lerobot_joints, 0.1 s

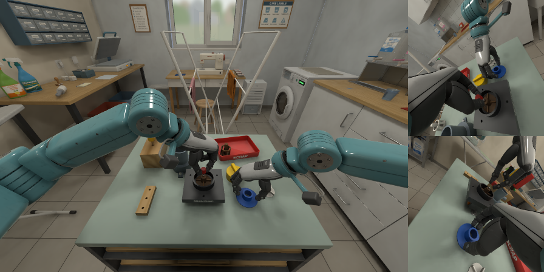R joints 102 56 -94 122 86 -49 1, 457 -134 889, 0 0 -100, 43 90 0, 42, tips 15 18 124, 24 76 125, 6 76 125. L joints 90 26 -65 112 72 -78 22, 478 0 970, 0 0 -100, -51 86 0, 1, tips 14 -35 124, 17 -57 125, 6 -45 64. Torso joints 213. Base. Head 0 35. Camera 197 0 1283, 82 0 -57, 0 -100 0
{"right_j1.pos": 101.8, "right_j2.pos": 56.4, "right_j3.pos": -94.5, "right_j4.pos": 122.2, "right_j5.pos": 86.4, "right_j6.pos": -49.2, "right_j7.pos": 1.4, "right_grip.pos": 44, "right_thumb_x.pos": 15.2, "right_thumb_y.pos": 18.3, "right_thumb_z.pos": 124.2, "right_index_x.pos": 24.0, "right_index_y.pos": 75.6, "right_index_z.pos": 125.3, "right_middle_x.pos": 6.5, "right_middle_y.pos": 75.9, "right_middle_z.pos": 125.3, "left_j1.pos": 90.0, "left_j2.pos": 26.1, "left_j3.pos": -64.8, "left_j4.pos": 111.8, "left_j5.pos": 72.5, "left_j6.pos": -77.9, "left_j7.pos": 21.9, "left_grip.pos": 1, "left_thumb_x.pos": 14.1, "left_thumb_y.pos": -34.8, "left_thumb_z.pos": 123.8, "left_index_x.pos": 16.6, "left_index_y.pos": -56.7, "left_index_z.pos": 124.9, "left_middle_x.pos": 6.3, "left_middle_y.pos": -44.6, "left_middle_z.pos": 63.8, "t1.pos": 212.5, "forward.pos": 0.0, "left.pos": 0.0, "turn_left.pos": 0.0, "pan.pos": -0.1, "tilt.pos": 35.1}

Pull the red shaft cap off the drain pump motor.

{"right_j1.pos": 101.8, "right_j2.pos": 56.3, "right_j3.pos": -94.5, "right_j4.pos": 122.1, "right_j5.pos": 86.4, "right_j6.pos": -49.2, "right_j7.pos": 1.4, "right_grip.pos": 44, "right_thumb_x.pos": 15.3, "right_thumb_y.pos": 18.1, "right_thumb_z.pos": 124.2, "right_index_x.pos": 24.0, "right_index_y.pos": 75.7, "right_index_z.pos": 125.2, "right_middle_x.pos": 6.4, "right_middle_y.pos": 76.0, "right_middle_z.pos": 125.2, "left_j1.pos": 90.3, "left_j2.pos": 26.0, "left_j3.pos": -64.6, "left_j4.pos": 111.7, "left_j5.pos": 72.8, "left_j6.pos": -78.2, "left_j7.pos": 22.0, "left_grip.pos": 0, "left_thumb_x.pos": 19.5, "left_thumb_y.pos": -66.4, "left_thumb_z.pos": 108.2, "left_index_x.pos": 22.1, "left_index_y.pos": -26.7, "left_index_z.pos": 107.9, "left_middle_x.pos": 6.3, "left_middle_y.pos": -45.0, "left_middle_z.pos": 63.3, "t1.pos": 212.5, "forward.pos": -0.1, "left.pos": -0.2, "turn_left.pos": 0.0, "pan.pos": -0.1, "tilt.pos": 35.1}
